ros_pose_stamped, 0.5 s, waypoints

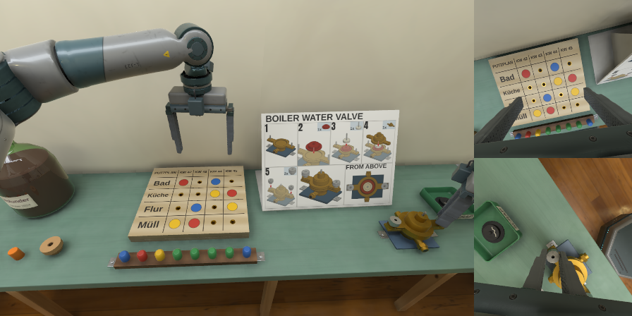R 522 -535 74, 0 0 -100, -76 65 0, 25. L 624 114 209, 0 0 -100, 0 -100 0, 128. Base. Camera 141 2 564, 78 4 -62, 4 -100 0
right_pose: {position: {x: 0.5220, y: -0.5351, z: 0.0735}, orientation: {x: 0.419, y: -0.908, z: -0.001, w: 0.000}}
right_gripper: {position: 0.0253}
left_pose: {position: {x: 0.6245, y: 0.1140, z: 0.2085}, orientation: {x: -1.000, y: 0.000, z: 0.001, w: 0.001}}
left_gripper: {position: 0.1280}
base: {forward: 0.0000, left: 0.0000, turn_left: 0.000}

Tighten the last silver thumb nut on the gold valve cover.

right_pose: {position: {x: 0.5232, y: -0.5357, z: 0.0734}, orientation: {x: 0.410, y: -0.912, z: 0.002, w: 0.002}}
right_gripper: {position: 0.0403}
left_pose: {position: {x: 0.6246, y: 0.1139, z: 0.2084}, orientation: {x: -1.000, y: 0.000, z: 0.001, w: 0.000}}
base: {forward: 0.0001, left: 0.0000, turn_left: 0.000}
